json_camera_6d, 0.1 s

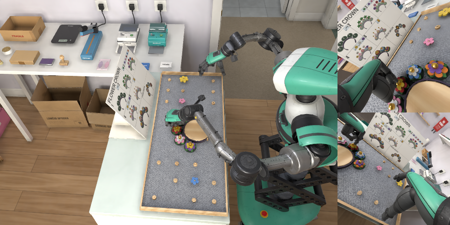R 225 -202 1525, 4 65 76, -100 -3 9, 96, tips 15 -12 123, 24 106 124, 7 106 126, -10 40 66, -21 39 59. L 33 60 1441, 3 63 77, 82 42 -37, 0, tips 21 -44 80, 17 -47 124, 6 -44 74, -10 -40 66, -22 -39 60. Base. Camera 1190, -5 -65 -76
{"right": {"position": [0.225, -0.202, 1.525], "rotation": [-0.084, 0.759, -0.645, -0.996, -0.035, 0.088], "gripper": 0.096, "thumb": [0.015, -0.012, 0.123], "index": [0.024, 0.106, 0.124], "middle": [0.007, 0.106, 0.126], "ring": [-0.010, 0.040, 0.066], "little": [-0.021, 0.039, 0.059]}, "left": {"position": [0.033, 0.060, 1.441], "rotation": [0.565, -0.647, 0.511, 0.824, 0.425, -0.374], "gripper": 0.000, "thumb": [0.021, -0.044, 0.080], "index": [0.017, -0.047, 0.124], "middle": [0.006, -0.044, 0.074], "ring": [-0.010, -0.040, 0.066], "little": [-0.022, -0.039, 0.060]}, "base": [0.000, 0.000, 0.000]}

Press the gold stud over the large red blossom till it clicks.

{"right": {"position": [0.222, -0.201, 1.525], "rotation": [-0.083, 0.760, -0.645, -0.995, -0.033, 0.089], "gripper": 0.096, "thumb": [0.015, -0.012, 0.123], "index": [0.024, 0.106, 0.124], "middle": [0.007, 0.106, 0.126], "ring": [-0.010, 0.040, 0.066], "little": [-0.021, 0.039, 0.059]}, "left": {"position": [0.037, 0.062, 1.437], "rotation": [0.566, -0.645, 0.514, 0.823, 0.406, -0.398], "gripper": 0.000, "thumb": [0.022, -0.044, 0.081], "index": [0.017, -0.049, 0.125], "middle": [0.006, -0.043, 0.075], "ring": [-0.010, -0.040, 0.066], "little": [-0.022, -0.039, 0.061]}, "base": [0.000, 0.000, 0.000]}
